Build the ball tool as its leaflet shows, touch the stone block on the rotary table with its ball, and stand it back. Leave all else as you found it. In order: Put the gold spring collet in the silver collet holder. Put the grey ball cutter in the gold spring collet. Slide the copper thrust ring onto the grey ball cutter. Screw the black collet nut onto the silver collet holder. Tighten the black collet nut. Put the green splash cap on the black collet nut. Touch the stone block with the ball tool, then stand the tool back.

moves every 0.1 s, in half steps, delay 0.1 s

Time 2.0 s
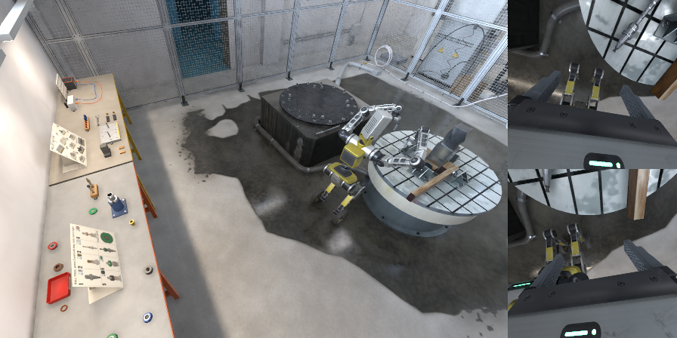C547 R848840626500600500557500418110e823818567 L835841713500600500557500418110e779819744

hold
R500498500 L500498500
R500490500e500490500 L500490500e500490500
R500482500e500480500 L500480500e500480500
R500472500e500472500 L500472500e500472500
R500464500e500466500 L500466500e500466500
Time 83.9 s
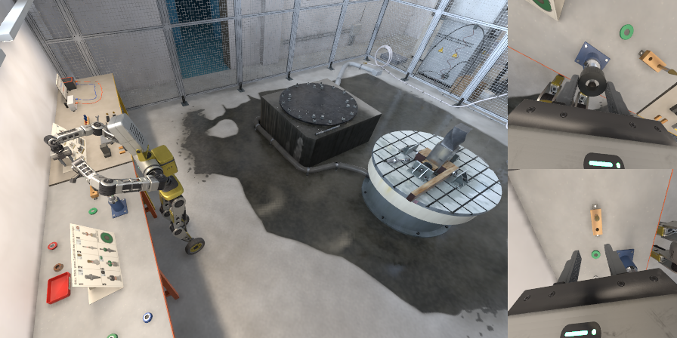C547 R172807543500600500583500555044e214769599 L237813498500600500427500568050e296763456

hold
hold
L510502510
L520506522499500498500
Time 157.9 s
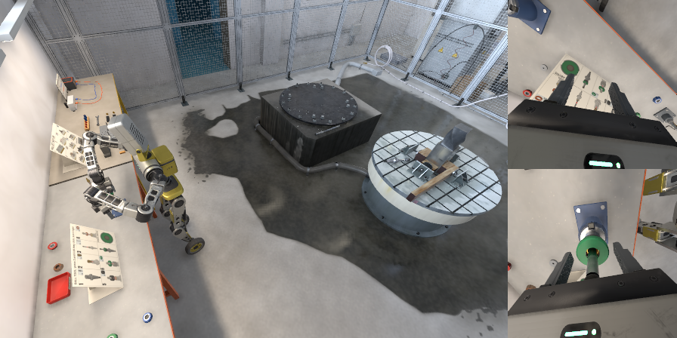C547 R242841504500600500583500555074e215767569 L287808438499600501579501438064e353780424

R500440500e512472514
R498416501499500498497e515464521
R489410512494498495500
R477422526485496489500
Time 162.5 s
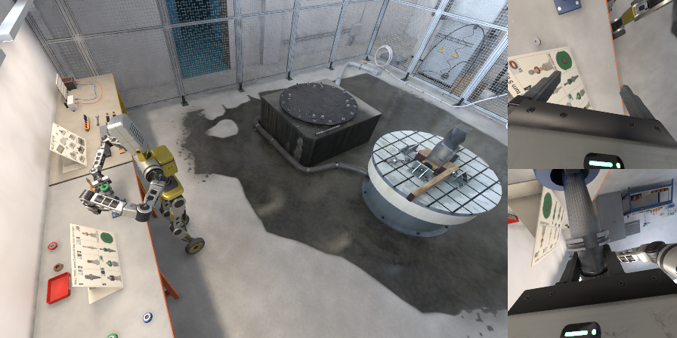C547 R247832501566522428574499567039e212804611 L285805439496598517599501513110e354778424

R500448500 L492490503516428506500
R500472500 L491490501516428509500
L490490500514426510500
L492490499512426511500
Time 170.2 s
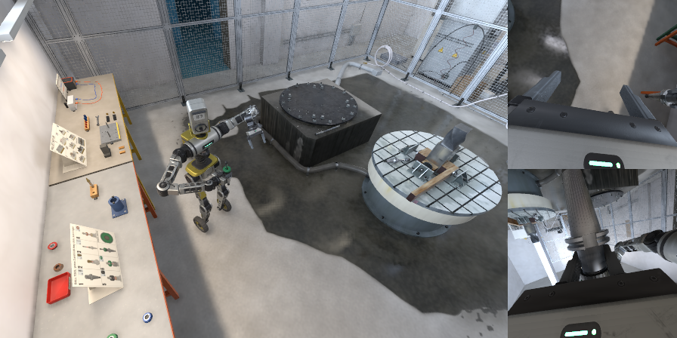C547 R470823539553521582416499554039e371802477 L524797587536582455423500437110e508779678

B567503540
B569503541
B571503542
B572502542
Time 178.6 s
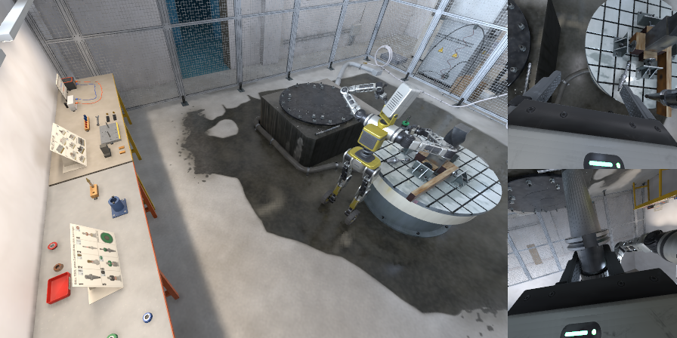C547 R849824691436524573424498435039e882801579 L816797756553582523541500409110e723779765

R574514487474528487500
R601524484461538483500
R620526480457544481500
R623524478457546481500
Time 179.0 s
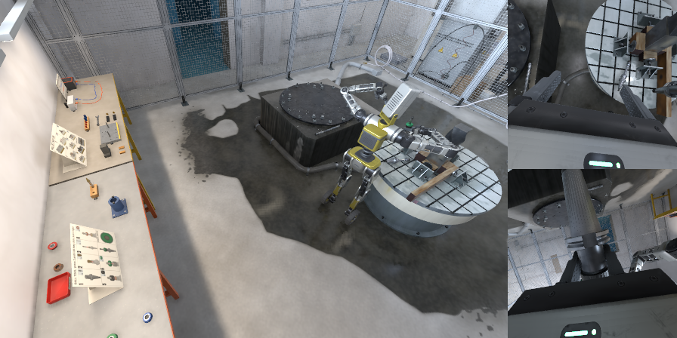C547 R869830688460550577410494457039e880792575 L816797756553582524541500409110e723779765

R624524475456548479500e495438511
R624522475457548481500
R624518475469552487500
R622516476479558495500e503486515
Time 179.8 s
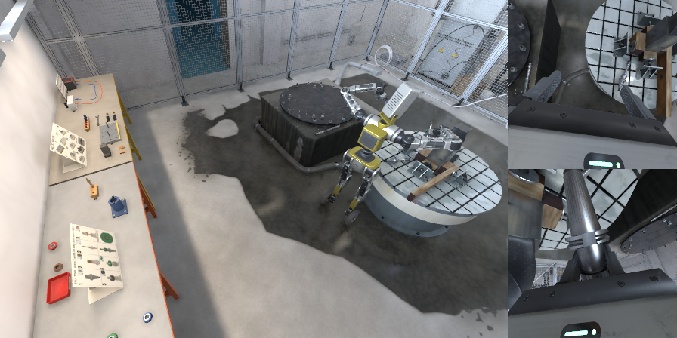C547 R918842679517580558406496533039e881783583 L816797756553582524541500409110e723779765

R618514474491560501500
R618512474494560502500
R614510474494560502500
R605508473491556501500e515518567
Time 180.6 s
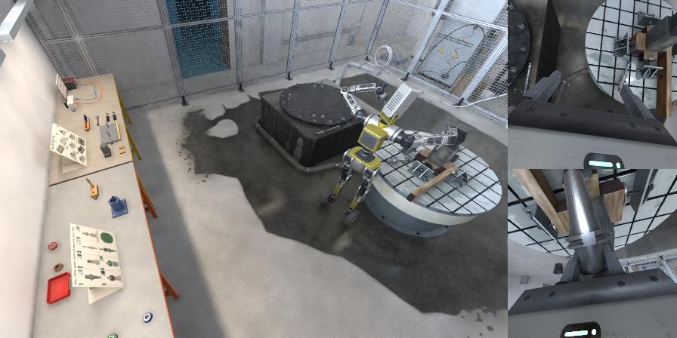C547 R959851670545586525452499588039e886787604 L816797756552582524541500409110e723779765

hold
hold
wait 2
R497486500
R494484499
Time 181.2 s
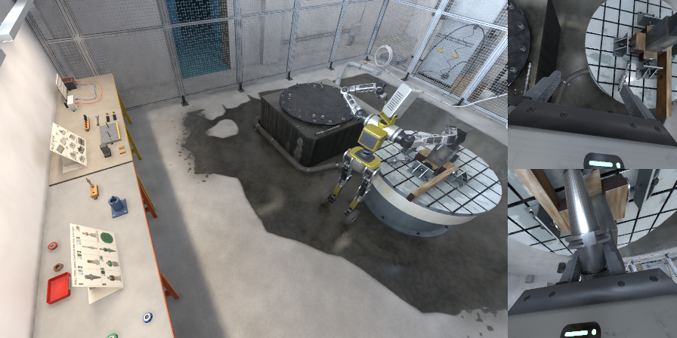C547 R959851670546585525453500588039e886787604 L816797756553582524541500409110e723779765

R494484499498500501500
hold
hold
hold
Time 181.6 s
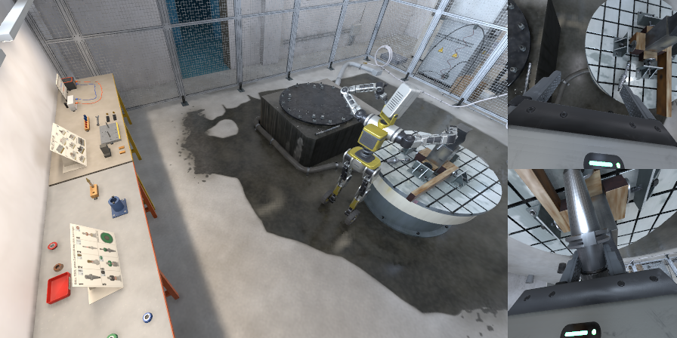C547 R959850670545586524453500588039e886787605 L816797756553582524541500409110e723779765

R502490503
R510490508
R515492511
R516494509
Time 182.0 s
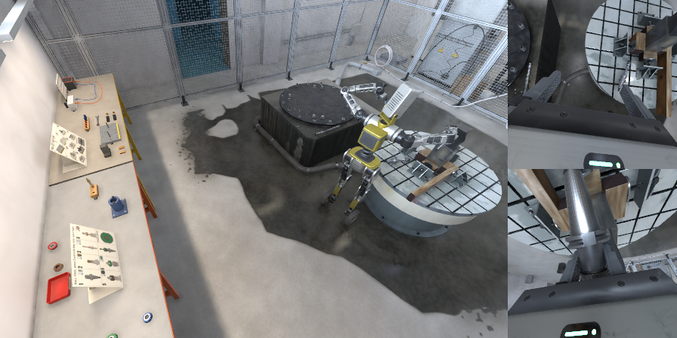C547 R962851672545586524453500588039e886789608 L816797756553582524541500409110e723779765

R515492507
R512490506
R509486506
hold
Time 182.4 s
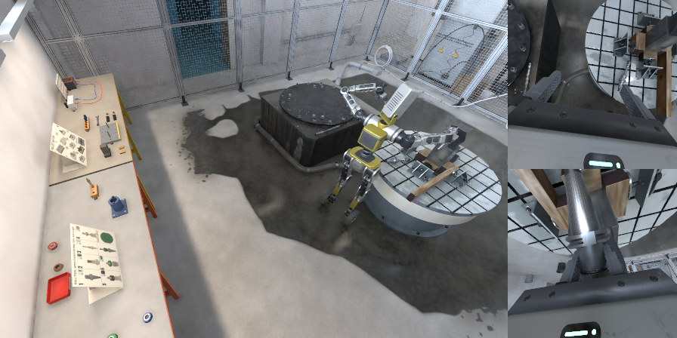C547 R964852673546585525452500588039e886791611 L816797756553582524541500409110e723779765

hold
hold
R488480494 L503500491500506503500
R470478485 L511502480497514507500
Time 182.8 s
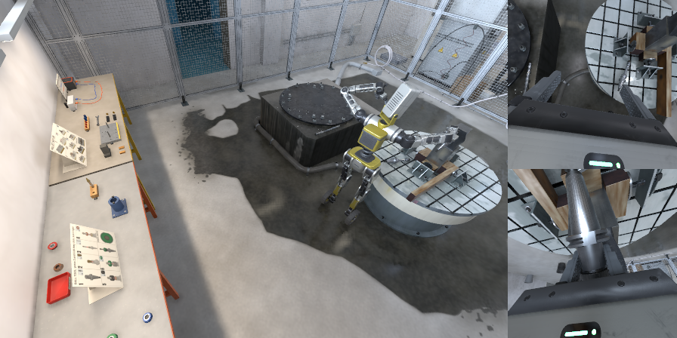C547 R963851672546585525453500588039e887790610 L817797755552583522538500407110e724779765

R435484477503496500500 L518502463496524512500
R409482478506488498500 L525502451494530516500
R391474498512474496500 L522500455496526515500
R386466518519462496500e479484414 L514502471497518509500
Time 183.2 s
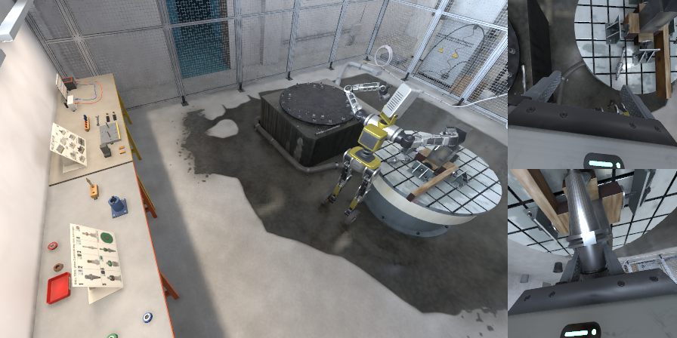C547 R944849670544583536441496581039e884785593 L822798746546588510520500402110e733774766

R382462533521458495500 L504500485498510504500
R382460533521456495500
R380462535521456495500
R382460533523456494500
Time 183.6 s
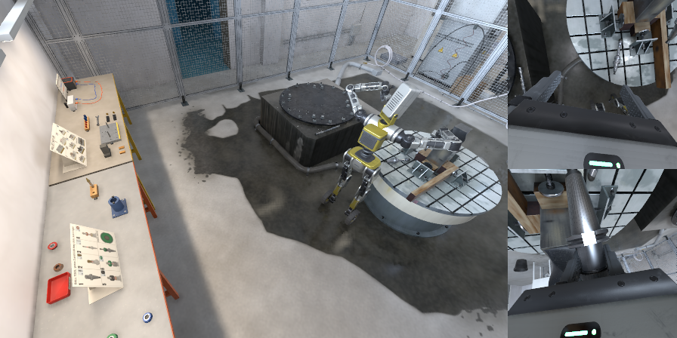C547 R923844676533575557421489561039e880785578 L823798745545589508517500401110e735774766

R382460533523456494500
R381462532523456494500
R380462530523456494500e487506478
R380462530523456494500
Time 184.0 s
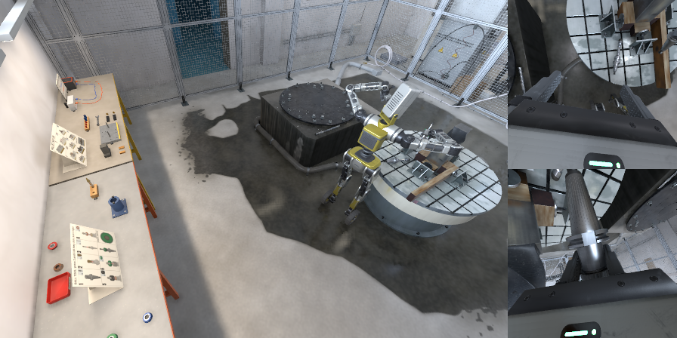C547 R895837683512562578405485526039e877788571 L823798745545589508517500401110e735774766

R380460530523456494500
R379460528521456495500
R377462527523456494500
R377462527524456496500
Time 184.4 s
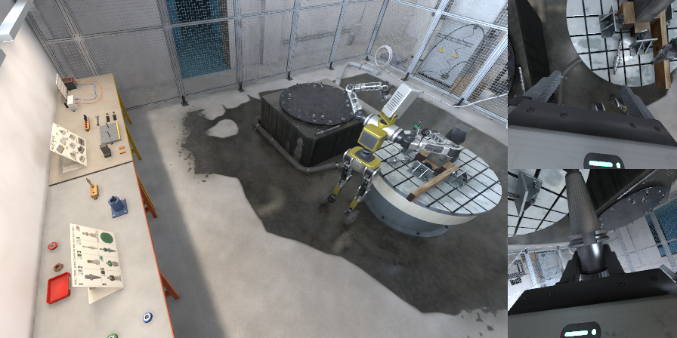C547 R873831688491551585401487497039e877790570 L823798745545589508517500401110e735774766

R378462524524456496500
R380462523523456494500
R381464522521458495500
R386466521521460495500
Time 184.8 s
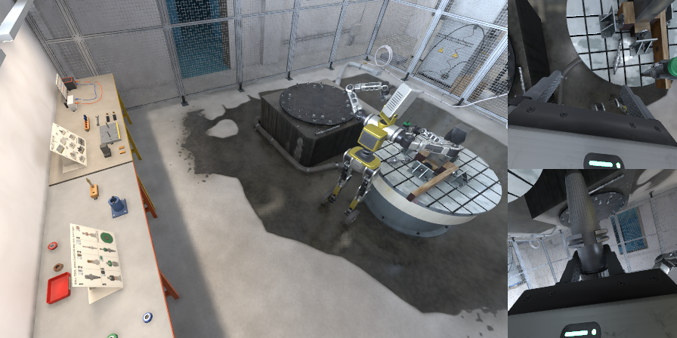C547 R848825693465539585407494464039e880794576 L823798745545589508517500401110e735774766

R410470514518468497500
R438478509512478499500
R471486503507488500500
R487490499
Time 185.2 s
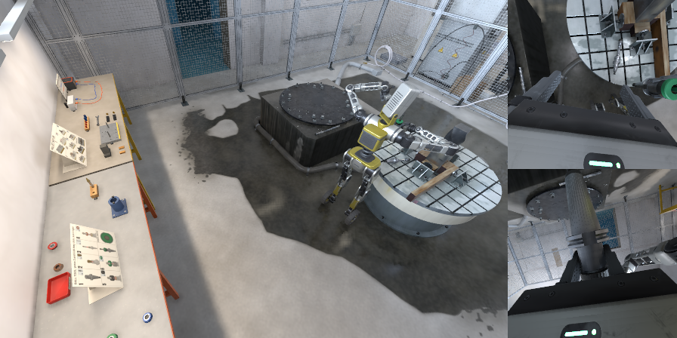C547 R834822696451532581415500448039e883797583 L822798745545589508517500401110e735774766

hold
hold
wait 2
R499496498
R499498498
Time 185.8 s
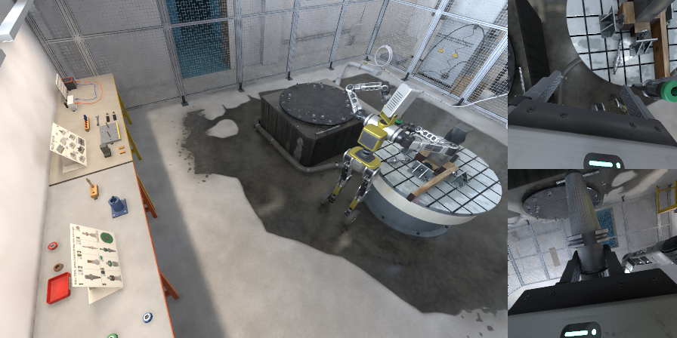C547 R834822696451532581415500448039e883797583 L823798745545589508517500401110e735774766

hold
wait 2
B499500500
B497500499
B494500497
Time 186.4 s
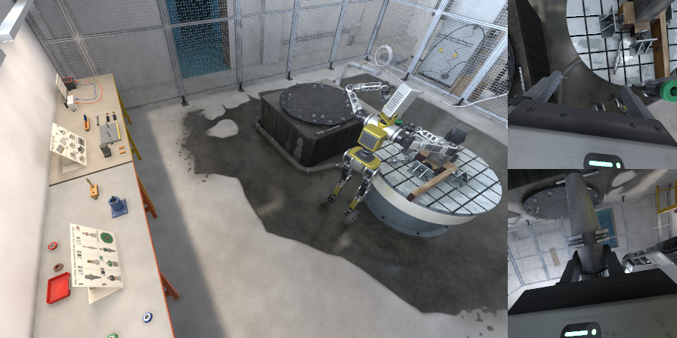C547 R834822696451532581415499448039e882798582 L822798745545589508517500401110e734774766

B490500495
B487500493
B483500491
B480500490
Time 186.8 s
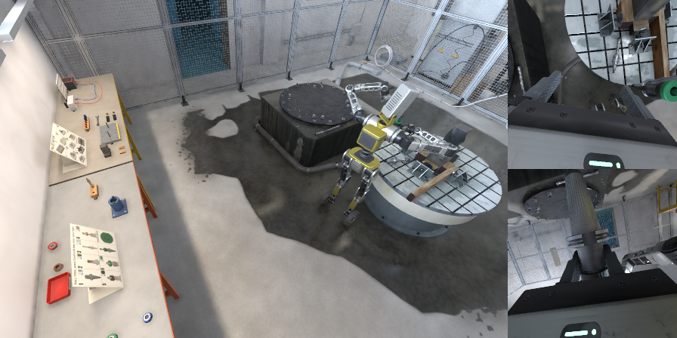C547 R831822692452532582414500449039e877798577 L820798741545589507515500401110e732774763

B477500489
B474501487
B470501485
B467500483
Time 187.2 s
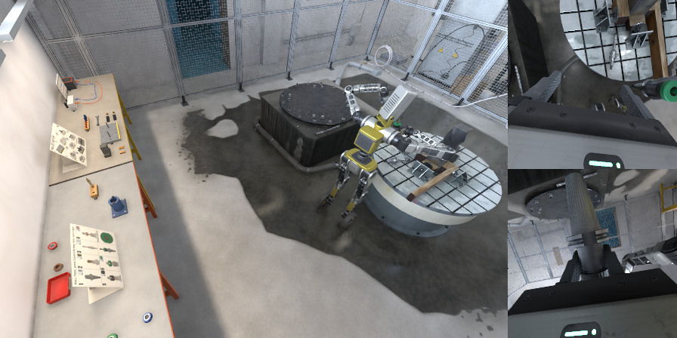C547 R824822683455532583412499453039e865798566 L815798733545589505512500401110e728774758

L496498498 B464500482
B461501480
B458501479
B455501478
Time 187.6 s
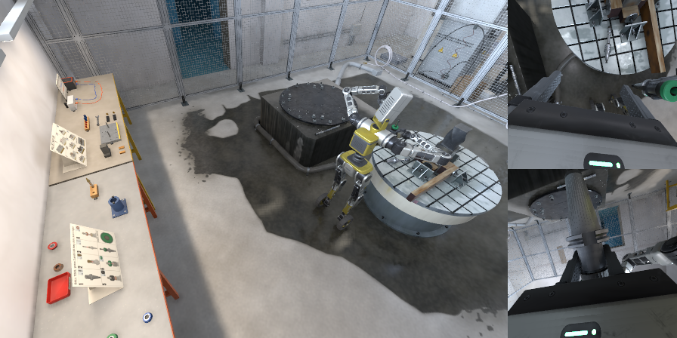C547 R812822669460532586409499458039e847798551 L806798720546589502505500400110e721774750

B453501476
B450501475
L499500498 B447501473
B445501472
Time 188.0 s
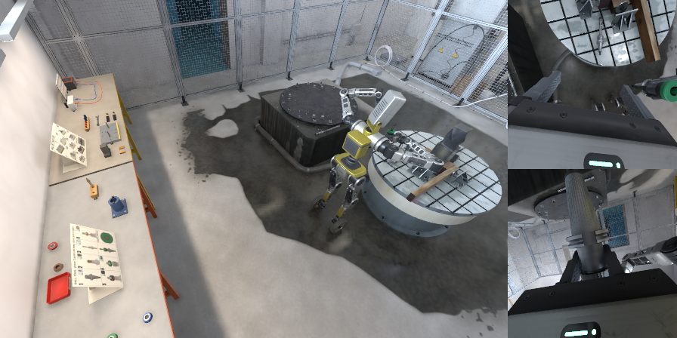C547 R796822654467532589406499465039e822798533 L794798704546589499498500400110e712774741

B442502471
B440502470
B438502469
B436502468
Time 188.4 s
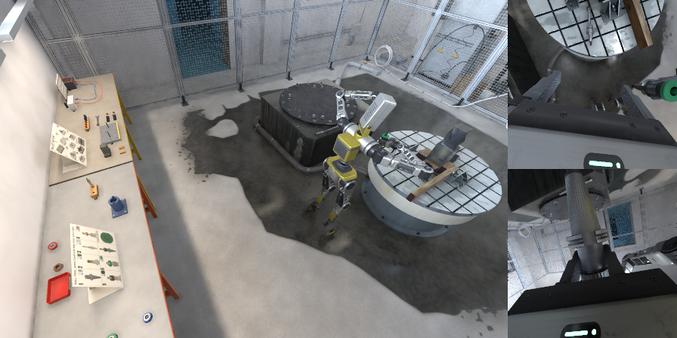C547 R778822639474532591404500473039e790798515 L780798689545589495490500401110e699774732

B434502467
B433502466
B431502465
R499494498 B429502464
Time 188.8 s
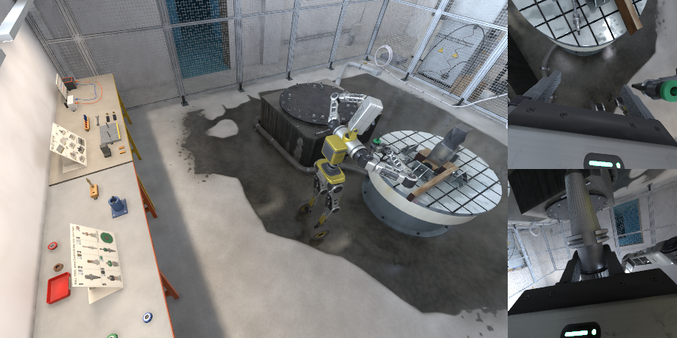C547 R754822622483532593402500483039e753798497 L761798672545589491480500402110e685774722

B428502464
L497498500 B427503463
B426503463
B425503462
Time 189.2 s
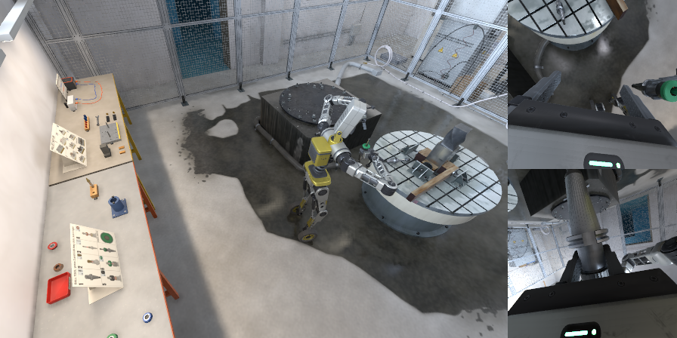C547 R725822606494532595400499494039e710798482 L738798655543589486469500405110e667774714

B424502462
B423502462
B423503462
B423503461
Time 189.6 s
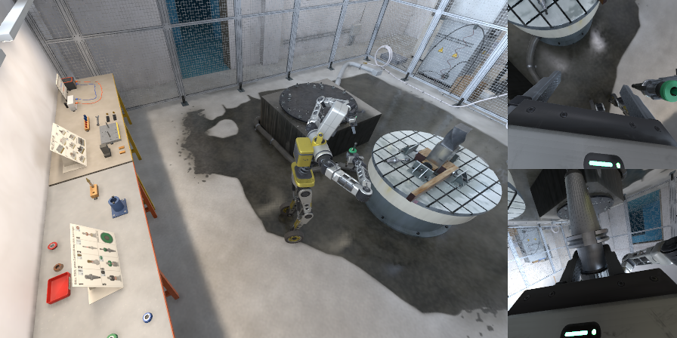C547 R693822593505532595400499505039e664798472 L712798640541589481459500409110e648774707

B423503461
B423503461
B423503461
B424502461
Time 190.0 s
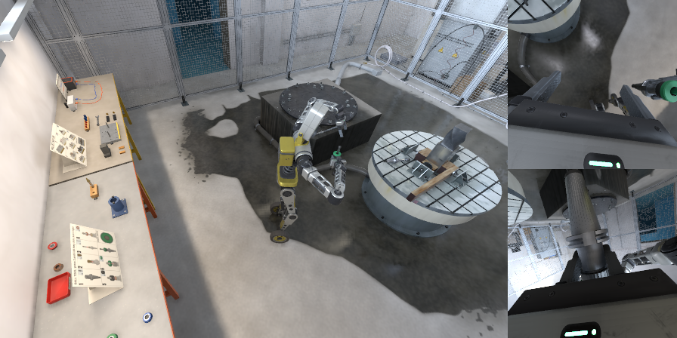C547 R656822583517532593402500518039e617798467 L680798628539589476447500415110e629774702

B424502462
B425503462
B425503462
B426503463
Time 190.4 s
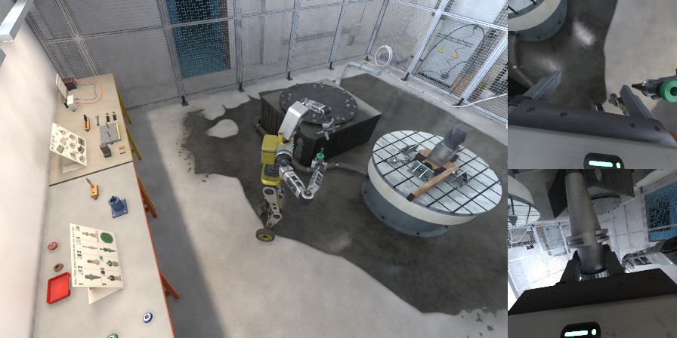C547 R622822578528532591404500529039e570798467 L652798620536589471438500422110e609774699

B427502464
B429502464
B430502465
B432502466
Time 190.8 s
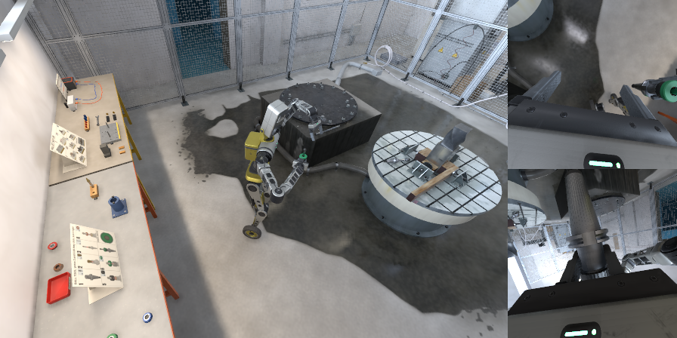C547 R594822577536532588408500538039e526798473 L627798616533589468430500428110e590774699

B433502466
B435502467
B437502468
B439502469
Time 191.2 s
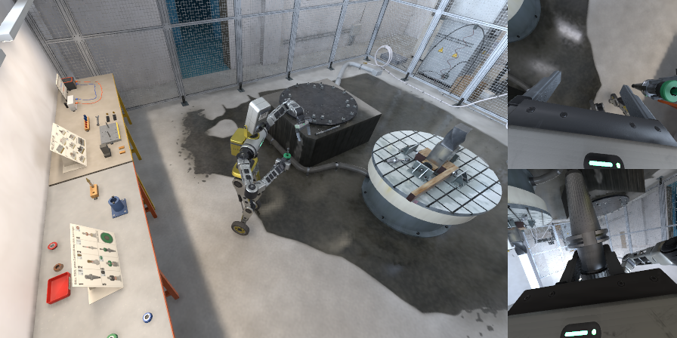C547 R561822580546532583413500548039e487798482 L598798614529589465423500436110e573774701

B441502470
B444501472
B446501473
B448501474
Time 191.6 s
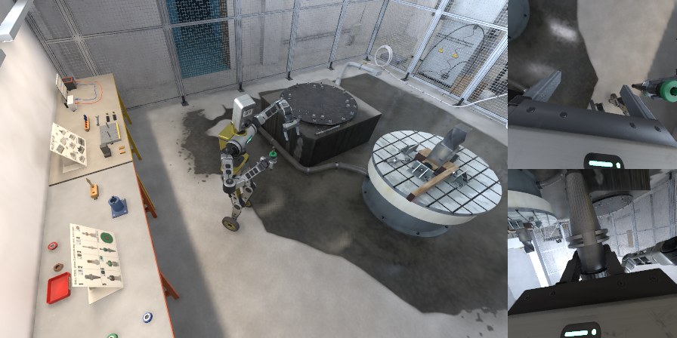C547 R536822584553532579417500556039e454798493 L576798615526589462418500443110e558774704

B451501475
B454501477
B457501478
B460501480
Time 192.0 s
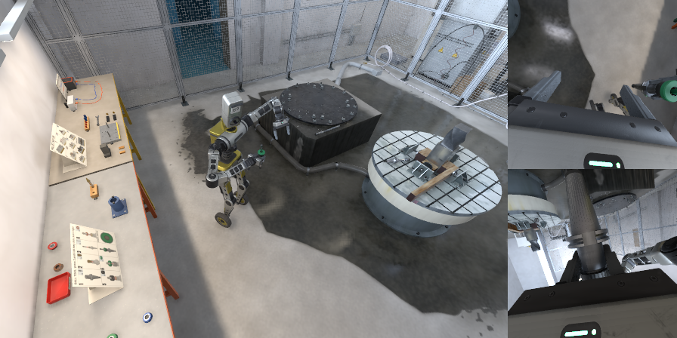C547 R516822589558532575421500562039e427798504 L558798617523589461414500449110e547774707

B462501481
R501494502 L501500502 B465500483
B469500484
B472500486
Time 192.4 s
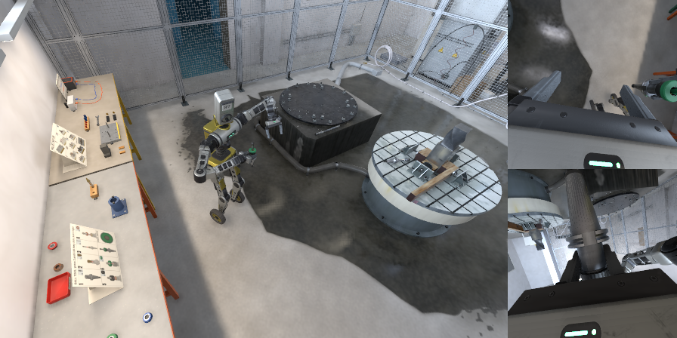C547 R501822594562532571425500566039e408797514 L544798620521589459411500454110e538774710

L500500500 B475501488
B478500489
B482500491
B485500492
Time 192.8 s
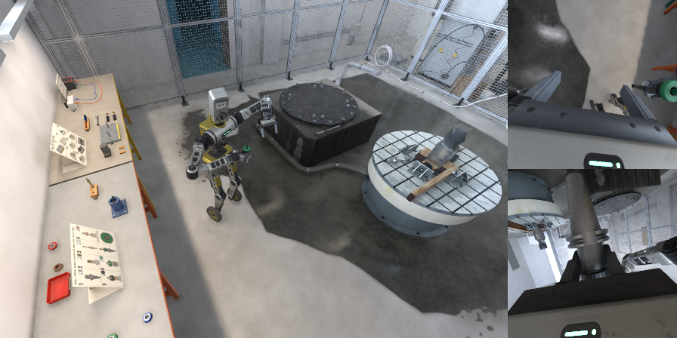C547 R492822598564532570427500568039e396797520 L536798622520589459410500457110e532774712

B489500494
B492500496
B496500498
B498500498
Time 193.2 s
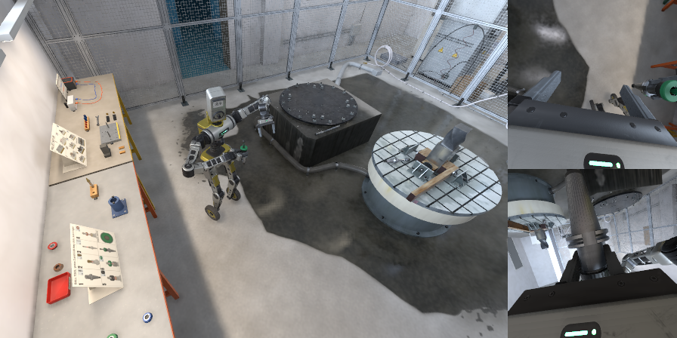C547 R488822599565532569428500569039e391797523 L533798623519589458409500458110e530774713

B498500494
B495500487
B491500479
B488500471
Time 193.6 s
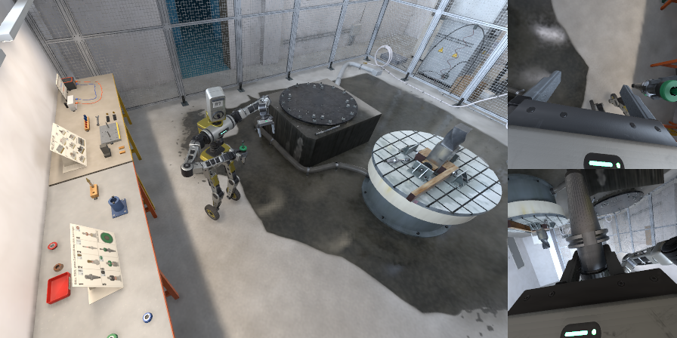C547 R486822598567532567430499571039e385798525 L531798621518589458408500461110e531774710

R496494501 B485501463
B483501455
B480501449
R496492501 L497498500 B478501443
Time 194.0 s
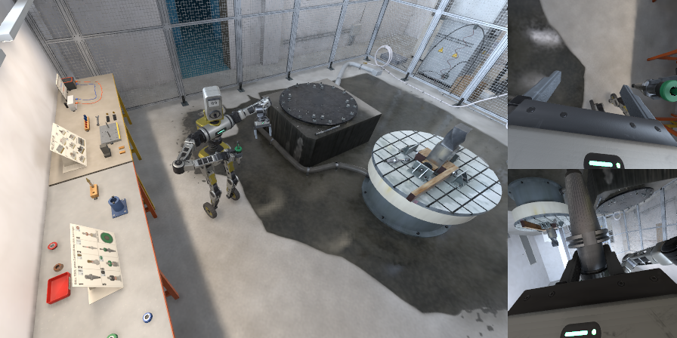C547 R474822595575532558439499579039e364798536 L522798613513589456404500472110e533774701

B475501438
B473502432
R498494501499502498500 B472502428
B471502424
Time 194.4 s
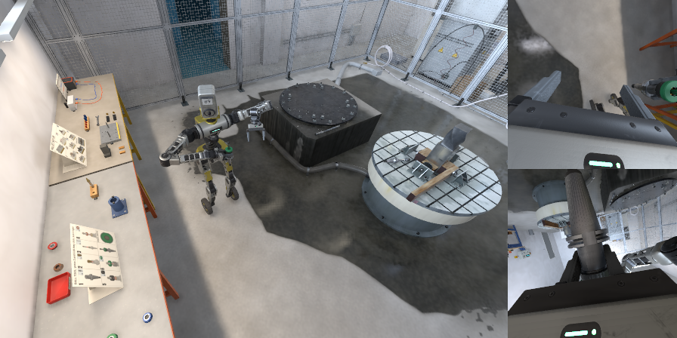C547 R455822594585532543455500589039e334797558 L505798601504589455400500491110e533774685

L498500501 B469502421
B468503418
B468503417
B468502416
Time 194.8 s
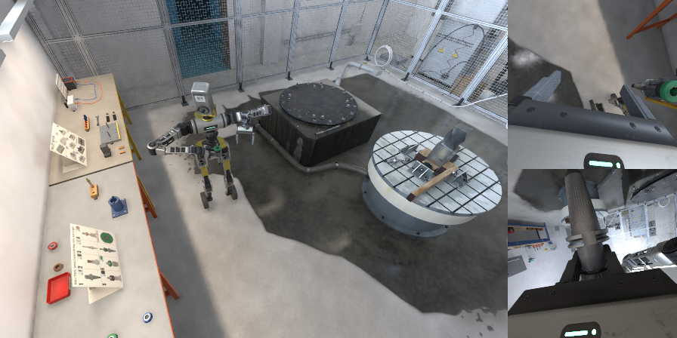C547 R431822597592532520478500598039e305797591 L481798592493589455401500515110e529774667

B467502416
B467502417
B468503419
B470503421
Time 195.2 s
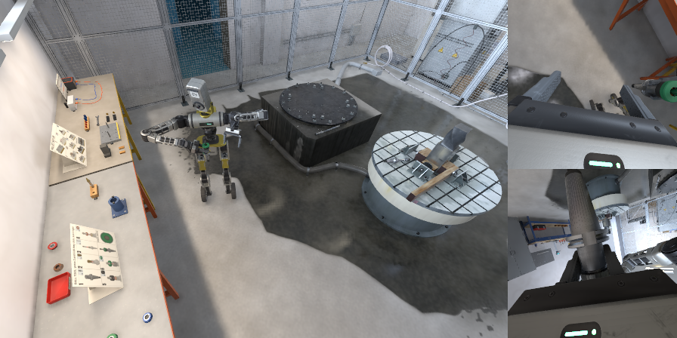C547 R408822606595532497503500600039e285797632 L455798589482589458408500539110e520774650

B471502424
B472502427
B473502432
B475501437
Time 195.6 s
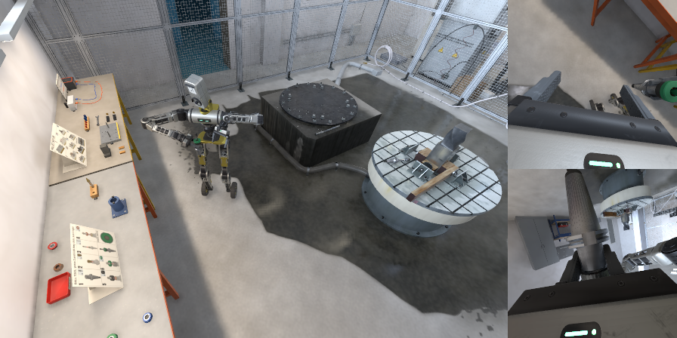C547 R388822621591532473528500596039e276797671 L430798593472589464421500561110e509774637

B478501443
B481501449
L503500500 B483501456
B486500463
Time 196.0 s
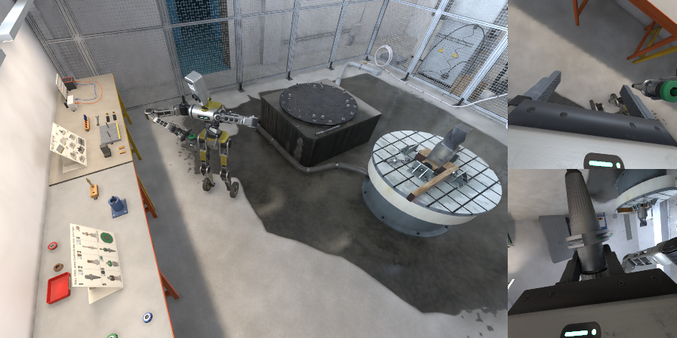C547 R378822632586532459543500590039e275797699 L415798598467589469431500572110e500774629

B488500471
B491500478
R502494499499498498500 B495500486
L503500500
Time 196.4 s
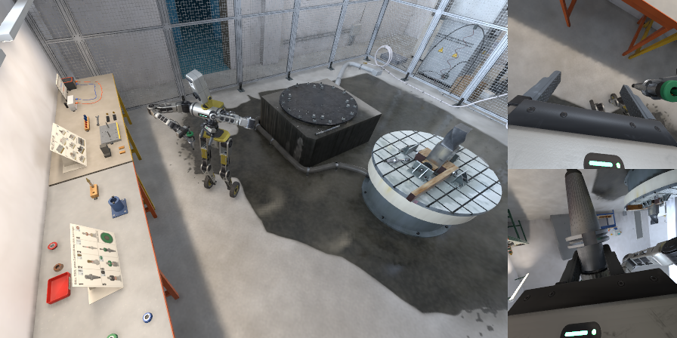C547 R374822638583532454548500587039e276797712 L409798601465589471436500577110e495774626

R502494499 L502500499
hold
hold
hold
